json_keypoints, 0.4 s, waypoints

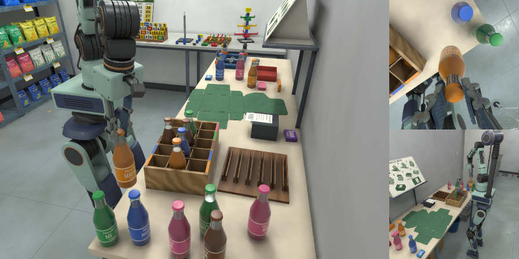R 277 -328 291, -19 6 -98, -34 -94 1, 26. Base. Camera 617 -853 655, -22 83 -52, 97 26 0
{"arm": {"points": [300.6, -335.8, 408.0, 285.4, -306.4, 290.4, 269.6, -349.8, 290.7]}, "base": [0.0, 0.0, 0.000]}

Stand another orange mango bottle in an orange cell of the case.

{"arm": {"points": [339.2, -188.5, 434.3, 321.7, -164.5, 316.8, 310.2, -196.2, 316.9]}}
